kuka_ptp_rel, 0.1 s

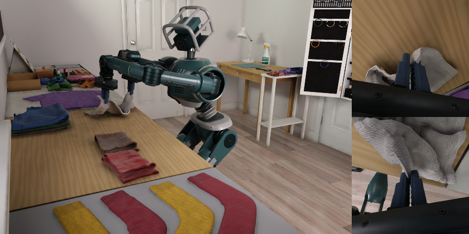R joints 108 53 -83 135 107 -104 53, 306 -198 916, 8 -13 -99, 50 -85 15, 5. L joints 102 1 -88 70 99 -89 -68, 489 -81 913, 8 -11 -99, 66 -74 13, 5. Torso joints 241. Base. Camera 928 1503 1337, -45 -84 -30, -88 47 1

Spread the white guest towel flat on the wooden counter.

R: PTP_REL {A1 0.70, A2 -0.61, A3 0.49, A4 -1.08, A5 0.31, A6 -1.19, A7 -2.55}
R: GRIP(0.0)
L: PTP_REL {A1 0.71, A2 0.96, A3 0.20, A4 0.58, A5 -0.25, A6 -0.34, A7 1.14}
L: GRIP(0.0)
